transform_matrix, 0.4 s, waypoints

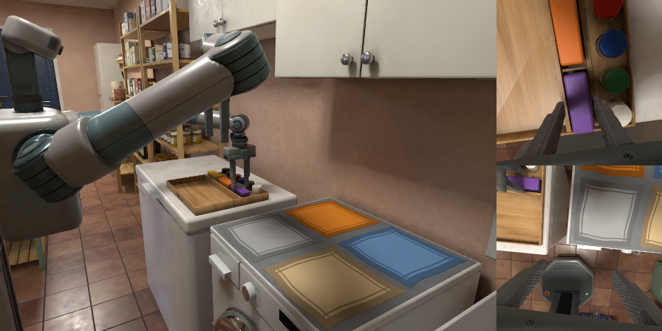R 523 -113 330, 0 0 -100, -13 -99 0, 114. L 745 91 67, 0 0 -100, 100 -8 0, 49. Base. Camera 42 -971 505, 55 79 -27, 82 -57 0
right matrix: 0.991 -0.132 -0.003 0.523 -0.132 -0.991 0.000 -0.113 -0.003 0.001 -1.000 0.330; gripper: 0.114
left matrix: 0.085 0.996 0.000 0.745 0.996 -0.085 -0.002 0.091 -0.002 0.001 -1.000 0.067; gripper: 0.049
base: 0.000 0.000 0.000

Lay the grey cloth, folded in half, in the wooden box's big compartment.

right matrix: 0.898 -0.441 0.002 0.552 -0.441 -0.898 0.002 -0.159 0.001 -0.002 -1.000 0.280; gripper: 0.102
left matrix: 0.086 0.996 0.002 0.739 0.996 -0.086 0.002 0.083 0.002 0.001 -1.000 0.107
